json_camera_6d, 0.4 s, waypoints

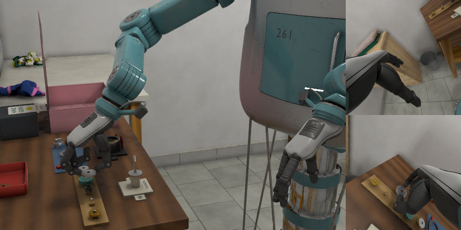R -186 130 946, 3 97 26, -91 13 -39, 16, tips 17 25 107, 18 67 108, 6 44 65. L 241 140 835, 0 94 33, 75 -22 63, 96, tips 15 12 123, 21 -106 124, 4 -106 125. Camera 1306, 0 -94 -33
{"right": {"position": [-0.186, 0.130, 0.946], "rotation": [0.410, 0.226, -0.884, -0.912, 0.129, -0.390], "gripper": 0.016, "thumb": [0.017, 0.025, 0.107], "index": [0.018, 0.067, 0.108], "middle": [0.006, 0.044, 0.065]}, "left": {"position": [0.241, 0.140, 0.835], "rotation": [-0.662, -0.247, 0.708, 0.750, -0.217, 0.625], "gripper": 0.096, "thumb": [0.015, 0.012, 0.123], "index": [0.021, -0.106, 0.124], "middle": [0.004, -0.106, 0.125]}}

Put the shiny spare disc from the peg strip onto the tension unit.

{"right": {"position": [-0.123, 0.079, 0.973], "rotation": [0.342, 0.239, -0.909, -0.939, 0.111, -0.324], "gripper": 0.001, "thumb": [0.017, 0.028, 0.105], "index": [0.019, 0.061, 0.105], "middle": [0.006, 0.045, 0.064]}, "left": {"position": [0.241, 0.140, 0.835], "rotation": [-0.662, -0.247, 0.708, 0.750, -0.217, 0.625], "gripper": 0.096, "thumb": [0.015, 0.012, 0.123], "index": [0.021, -0.106, 0.124], "middle": [0.004, -0.106, 0.125]}}
